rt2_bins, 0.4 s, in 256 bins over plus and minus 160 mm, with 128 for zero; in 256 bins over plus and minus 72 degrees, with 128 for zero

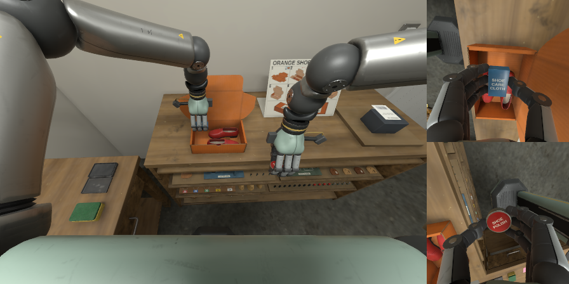R 353 -210 172, -21 -1 -98, -98 1 21, 40, tips 0 -28 145, 23 23 146, 0 30 147, -23 20 145. L 576 57 135, -1 1 -100, 100 2 -1, 31, tips 0 26 144, 23 -23 146, 0 -23 146, -23 -23 147. Base. Head 0 53. Camera 129 -2 594, 60 0 -80, 0 -100 0

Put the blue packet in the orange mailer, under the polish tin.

0 128 128 128 128 128 128 204 128 128 128 128 128 128 128 128 128 128 128 128 134 127 56 128 128 128 222 128 128 128 128 128 128 128 128 128 128 128 128 128 128 128 128 128
